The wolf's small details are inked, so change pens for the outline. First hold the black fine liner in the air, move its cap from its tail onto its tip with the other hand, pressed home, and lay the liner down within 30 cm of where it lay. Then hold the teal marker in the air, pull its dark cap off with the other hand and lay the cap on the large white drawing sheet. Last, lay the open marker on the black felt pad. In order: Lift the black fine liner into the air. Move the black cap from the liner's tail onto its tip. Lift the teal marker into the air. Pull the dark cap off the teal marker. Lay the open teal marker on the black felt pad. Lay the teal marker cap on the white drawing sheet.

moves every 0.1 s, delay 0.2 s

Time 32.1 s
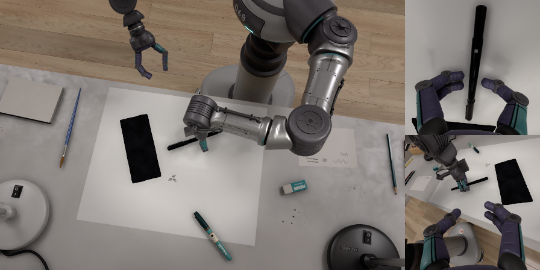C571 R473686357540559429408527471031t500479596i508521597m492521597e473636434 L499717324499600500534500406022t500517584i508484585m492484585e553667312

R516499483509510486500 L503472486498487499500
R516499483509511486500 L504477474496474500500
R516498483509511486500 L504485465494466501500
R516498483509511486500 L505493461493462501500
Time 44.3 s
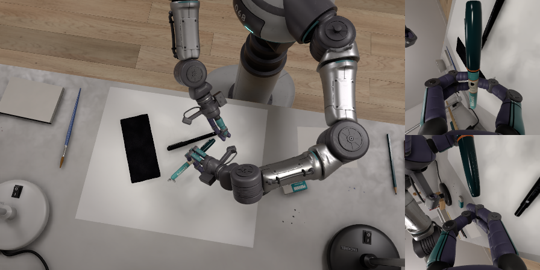C571 R514697320548560436467580550000t500504592i508498595m492497595e493646397 L494699306433558546535580451006t500510584i508492585m492493585e574676308

Rm500505502
Ri500505502
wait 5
Rt500493503i500505503
hold
hold
Rt500493503m500506503
hold
Rm500506503
Lm500514492
hold
hold
hold
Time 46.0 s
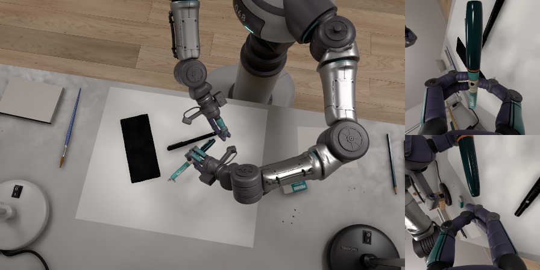C571 R514697320548560436467580550000t500503592i508496595m492496595e493646397 L494699306433558546535580451006t500510584i508492585m492493585e574676308

hold
Ri500507503
Rt500493503
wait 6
Rt500493503m500507504
hold
Rt500491503i500509504m500509504
Rt500485503i500516504m500516504
Rt500480503i500521504m500522504
Rt500479503i500523504m500523504
Ri500516502
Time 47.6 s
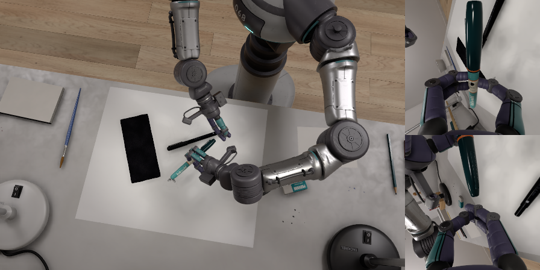C571 R514697320548560436467580550000t500501591i508498595m492497595e493646397 L494699306433558546535580451006t500510584i508492585m492493585e574676308

Ri500507500m500507500
Rt500498501i500502499
Rm500500499
Rt500501501
Ri500500499
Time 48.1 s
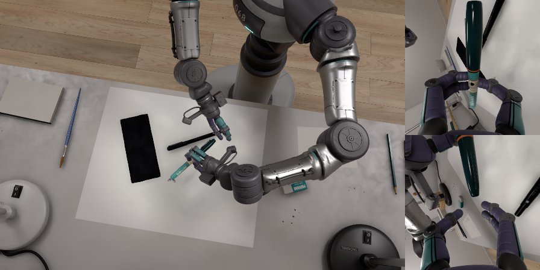C571 R514697320548560436467580550024t500482595i508517598m492517598e493646397 L494699306433558546535580451006t500510584i508492585m492493585e574676308

hold
Ri500499499
hold
R493499499499496501500
R484499497498490502500t500501501m500499499
R479499494499490502500
R480499489500494501500
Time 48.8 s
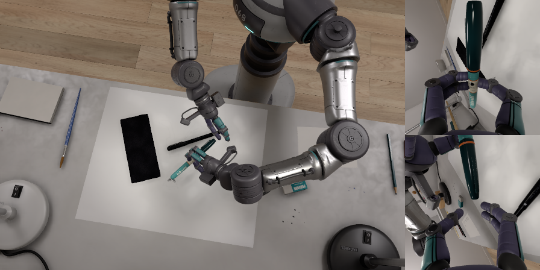C571 R511697319551560438462580547023t500482595i508516597m492517598e492648396 L494699306433558546535580451006t500510584i508492585m492493585e574676308

R482499487
R481500487
R486500491499500500500
hold
